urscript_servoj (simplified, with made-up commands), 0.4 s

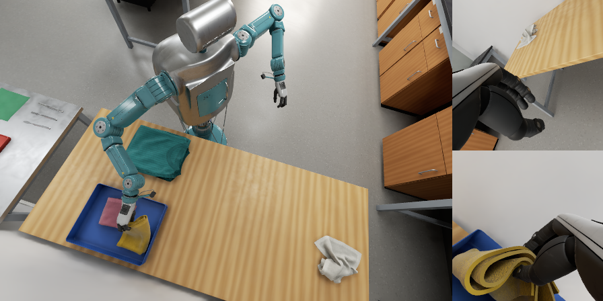R joints -29 61 28 99 2 -53 78, 385 -707 953, 26 -40 -88, 48 -74 47, 9, tips 14 31 125, 21 55 126, 4 55 126. L joints 88 105 -104 144 40 -36 46, 353 333 992, 17 -5 -98, -95 26 -17, 29, tips 15 -25 124, 21 -69 125, 4 -69 125. Torso joints 343. Base. Camera 613 -398 1887, -23 29 -93, 65 76 7
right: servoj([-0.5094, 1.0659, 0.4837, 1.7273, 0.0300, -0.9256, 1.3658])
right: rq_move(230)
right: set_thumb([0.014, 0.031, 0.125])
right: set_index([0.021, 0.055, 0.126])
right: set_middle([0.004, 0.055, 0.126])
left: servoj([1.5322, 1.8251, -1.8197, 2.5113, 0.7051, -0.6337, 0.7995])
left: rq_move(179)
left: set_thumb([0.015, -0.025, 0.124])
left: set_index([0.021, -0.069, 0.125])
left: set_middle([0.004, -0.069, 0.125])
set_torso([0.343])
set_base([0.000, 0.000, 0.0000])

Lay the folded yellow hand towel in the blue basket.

right: servoj([-0.5250, 1.0154, 0.4704, 1.7714, 0.0074, -0.9434, 1.3722])
right: rq_move(255)
right: set_thumb([0.015, 0.035, 0.124])
right: set_index([0.020, 0.052, 0.125])
right: set_middle([0.004, 0.052, 0.125])
left: rq_move(177)
